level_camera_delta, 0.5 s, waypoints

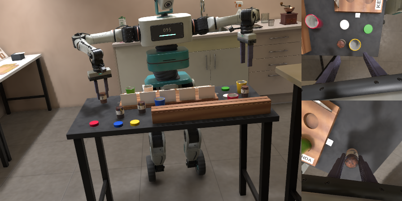R -345 586 1649, -4 99 9, -94 0 -35, 42. L 493 458 1622, 0 100 0, -17 0 99, 74. Base. Camera 642, -4 36 93, 99 10 0

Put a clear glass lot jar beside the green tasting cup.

R589464479500500500490 L500500500 B500500500
